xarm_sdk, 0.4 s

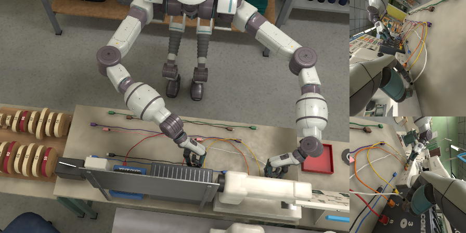R 956 118 125, 58 3 -82, 2 100 5, 1, tips 23 43 153, 24 73 155, 9 56 78. L 943 506 53, 58 -6 -81, -4 99 -10, 8, tips 21 -38 152, 29 -77 155, 9 -55 79. Base. Camera 1466 73 1757, -42 -4 -91, -13 99 1
right.set_servo_cartesian([956.3, 117.8, 125.5, 176.4, 35.0, 176.6])
right.set_gripper_position(7)
right.move_thumb(22.8, 42.9, 153.0)
right.move_index(24.0, 72.5, 154.7)
right.move_middle(9.0, 56.0, 78.1)
left.set_servo_cartesian([943.3, 505.7, 53.2, -173.0, 34.8, -173.5])
left.set_gripper_position(59)
left.move_thumb(21.0, -37.5, 152.4)
left.move_index(28.7, -77.0, 154.7)
left.move_middle(9.0, -55.5, 78.6)
base.move(0.0, 0.0, 0.0)

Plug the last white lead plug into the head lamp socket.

right.set_servo_cartesian([964.7, 116.1, 119.1, 176.5, 35.1, 176.3])
right.set_gripper_position(0)
right.move_thumb(23.8, 66.9, 144.9)
right.move_index(28.2, 49.5, 145.7)
right.move_middle(9.0, 56.1, 78.0)
left.set_servo_cartesian([944.1, 506.4, 49.8, -173.0, 35.0, -173.3])
left.set_gripper_position(63)
left.move_thumb(21.2, -38.0, 153.4)
left.move_index(24.6, -78.2, 154.9)
left.move_middle(9.0, -55.4, 89.3)
base.move(-0.1, 0.0, 0.0)
